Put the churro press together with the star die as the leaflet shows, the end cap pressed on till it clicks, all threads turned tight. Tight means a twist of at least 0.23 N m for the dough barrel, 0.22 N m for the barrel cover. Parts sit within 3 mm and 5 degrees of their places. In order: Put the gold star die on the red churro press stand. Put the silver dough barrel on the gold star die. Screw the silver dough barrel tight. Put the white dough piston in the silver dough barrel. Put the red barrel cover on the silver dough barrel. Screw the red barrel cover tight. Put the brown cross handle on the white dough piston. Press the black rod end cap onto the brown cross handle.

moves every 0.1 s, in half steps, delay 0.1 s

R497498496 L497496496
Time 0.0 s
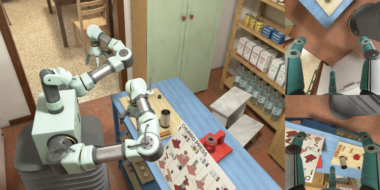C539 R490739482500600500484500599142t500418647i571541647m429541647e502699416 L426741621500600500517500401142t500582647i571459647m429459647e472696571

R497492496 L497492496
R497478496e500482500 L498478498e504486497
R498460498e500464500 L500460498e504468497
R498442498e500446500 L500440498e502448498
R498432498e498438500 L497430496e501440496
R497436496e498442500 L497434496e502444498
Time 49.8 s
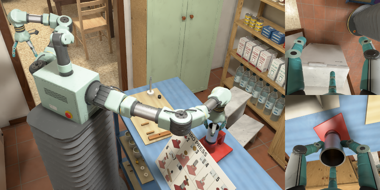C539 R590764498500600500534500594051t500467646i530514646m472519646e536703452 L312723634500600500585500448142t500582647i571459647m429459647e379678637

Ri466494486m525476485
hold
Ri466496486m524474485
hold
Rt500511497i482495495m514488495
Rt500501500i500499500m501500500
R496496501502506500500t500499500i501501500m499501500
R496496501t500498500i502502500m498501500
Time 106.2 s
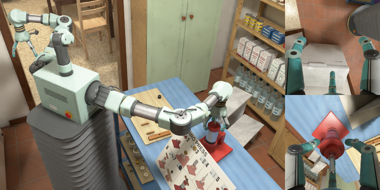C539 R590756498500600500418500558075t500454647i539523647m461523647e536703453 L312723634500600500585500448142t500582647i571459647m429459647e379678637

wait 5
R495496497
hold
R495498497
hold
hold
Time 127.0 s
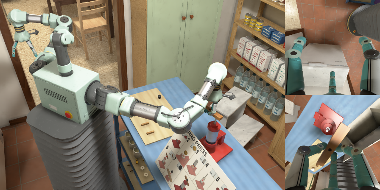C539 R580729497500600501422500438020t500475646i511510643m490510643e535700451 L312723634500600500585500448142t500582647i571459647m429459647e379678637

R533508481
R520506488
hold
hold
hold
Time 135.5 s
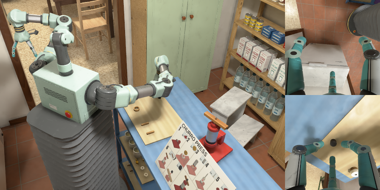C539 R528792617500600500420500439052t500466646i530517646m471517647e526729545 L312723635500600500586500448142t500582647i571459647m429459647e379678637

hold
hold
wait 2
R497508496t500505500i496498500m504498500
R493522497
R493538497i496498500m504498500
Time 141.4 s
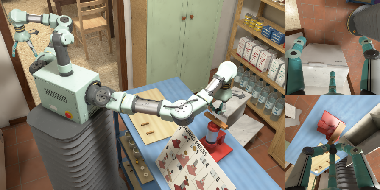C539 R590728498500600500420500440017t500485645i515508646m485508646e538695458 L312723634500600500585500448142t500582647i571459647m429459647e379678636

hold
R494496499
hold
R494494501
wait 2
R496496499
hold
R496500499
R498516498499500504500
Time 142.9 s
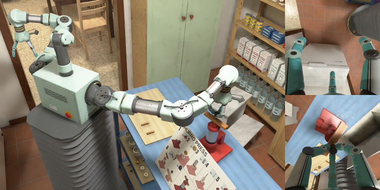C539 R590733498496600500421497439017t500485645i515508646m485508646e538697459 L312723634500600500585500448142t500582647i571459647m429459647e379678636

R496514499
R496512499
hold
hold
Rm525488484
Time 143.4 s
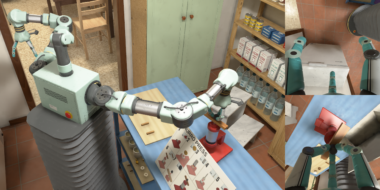C539 R590738498495600500420496439017t500485645i515508646m485508646e538698458 L312723634500600500585500448142t500582647i571459647m429459647e379678636

hold
hold
R495504497
R496510499
R498512498
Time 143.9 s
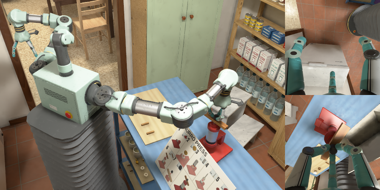C539 R590739498495600500421496439017t500485645i515508646m485509646e538698458 L312723634500600500585500448142t500582647i571459647m429459647e379678636

R498510498
R498510498t500516492i475489484
R498514498
hold
hold
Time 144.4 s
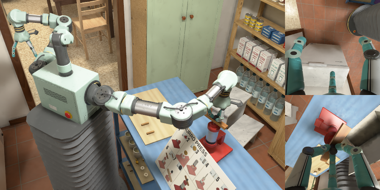C539 R590740498496600500421497439017t500485645i515508645m485509645e538699458 L312723634500600500585500448142t500582647i571459647m429459647e379678637

R497506496t500517491i473488483m525487484
R497500496m526487483
R497494496t500518490
R497490496
R497488496
R497486496
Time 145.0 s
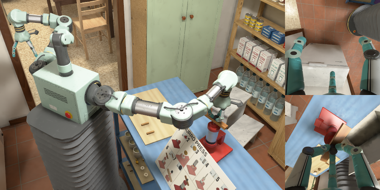C539 R590740498495600500421496439017t500485645i515508645m485508645e538699458 L312723634500600500585500448142t500582647i571459647m429459647e379678636

R496486499
hold
hold
hold
hold
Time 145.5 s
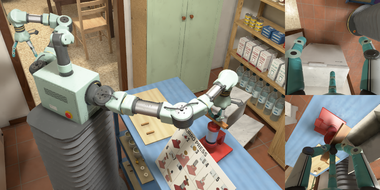C539 R590739498495600500421496439017t500485645i515508645m485509645e538699458 L312723634500600500585500448142t500582647i571459647m429459647e379678637

hold
R496498499t500517491
R496500499500498500500
R496504499
hold
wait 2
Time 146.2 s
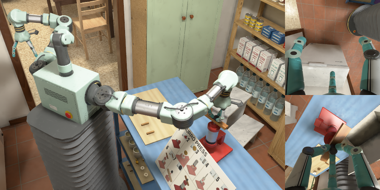C539 R590740498495600500421496439017t500485645i515508645m485509645e538699458 L312723634500600500585500448142t500582647i571459647m429459647e379678637

Rt500513494i479491488m520490489
Rt500505498i492497497m507496497
Rt500499500i501500500m499500500
R496496499500502500500t500498500i502501500m499501500
Rt500497500i502502500m498501500
R498496498t500496500i503502500m497502500
R498486498t500486500i511507500m488507500
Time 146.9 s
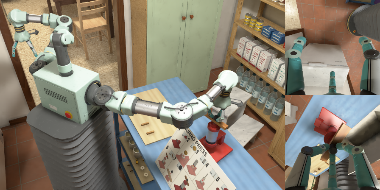C539 R590740498495600500421496439023t500482646i518510646m483510646e538699458 L312723634500600500585500448142t500582647i571459647m429459647e379678636

R496472499t500479500i518510500m482511500
R491452504500498498500t500473501i523513501m477513501
R484440512t500473500i524515500m475514500
R466440534499498496500t500472500i525515500m475515500
R444450557501500496500t500475500i525515500m475515500
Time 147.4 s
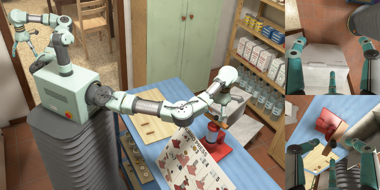C539 R590734498496600500421496439076t500453647i540523647m460523647e538697459 L312723634500600500585500448142t500582647i571459647m429459647e379678636

R426466577501500496500t500475501i523513500m477514500
R418478585t500485500i516509499
R416488587499500496500t500492500m492504499
R420492584t500494499
R433496569t500496499
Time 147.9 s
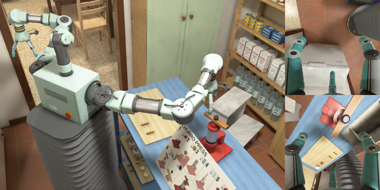C539 R577728513499600500421499439142t500421647i570540646m430541647e539695461 L312723634500600500585500448142t500582647i571459647m429459647e379678636

R449496551502500500500t500498499
R469496529
hold
R492498502
hold
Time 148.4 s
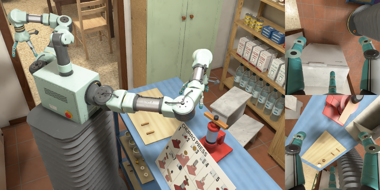C539 R567727524500600500421500439142t500418646i571541646m429541646e540695464 L312723634500600500585500448142t500582647i571459647m429459647e379678636

hold
R498496498
hold
hold
hold
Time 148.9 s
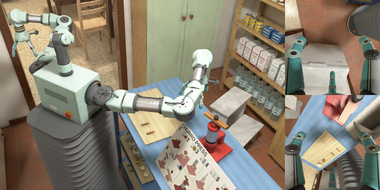C539 R567727524500600500421500439142t500418646i571541646m429541646e540695464 L312723634500600500585500448142t500582647i571459647m429459647e379678636

hold
hold
hold
hold
hold
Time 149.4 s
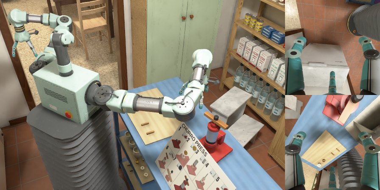C539 R567727524500600500421500439142t500418646i571541646m429541646e540695464 L312723634500600500585500448142t500582647i571459647m429459647e379678636

done
